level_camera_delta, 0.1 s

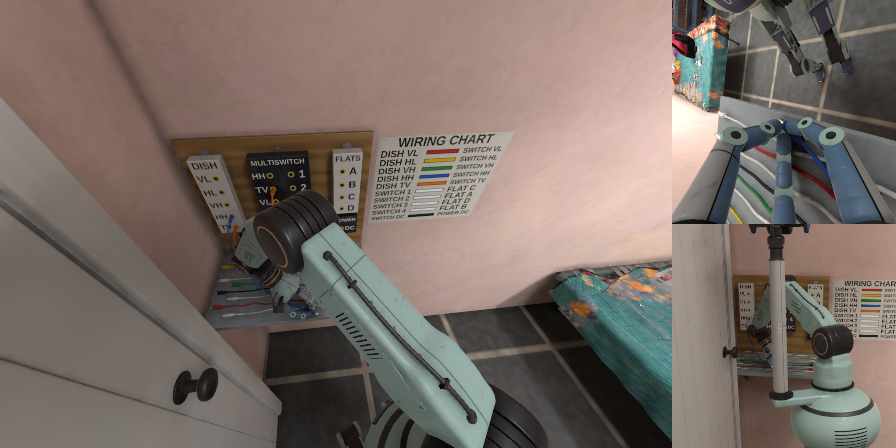R -80 682 329, 65 72 -24, -68 69 25, 7, tips 0 -11 147, 10 6 147, -10 6 147. Base. Head -25 43. Camera 1544, 0 69 73, 100 0 0

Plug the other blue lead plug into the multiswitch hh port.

R500500499500500500499t500500500i499501500m500500500
